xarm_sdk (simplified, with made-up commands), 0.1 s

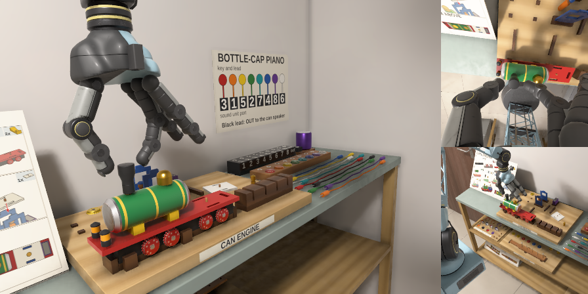R 669 265 193, 0 0 -100, 19 -98 0, 39, tips 0 -33 176, 30 125 157, 0 29 178, -30 124 157. Camera 229 402 280, 80 -57 -19, -59 -81 -6
arm.set_servo_cartesian([668.7, 264.7, 192.9, -179.8, -0.1, 10.9])
arm.set_gripper_position(216)
arm.move_thumb(0.0, -32.5, 176.1)
arm.move_index(30.3, 124.7, 156.9)
arm.move_middle(0.0, 29.4, 177.6)
arm.move_ring(-30.3, 124.3, 157.4)

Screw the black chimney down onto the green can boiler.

arm.set_servo_cartesian([669.3, 264.7, 197.5, -179.8, -0.1, 34.8])
arm.set_gripper_position(217)
arm.move_thumb(0.0, -32.4, 176.2)
arm.move_index(30.3, 125.0, 156.5)
arm.move_middle(0.0, 29.5, 177.6)
arm.move_ring(-30.3, 124.3, 156.4)
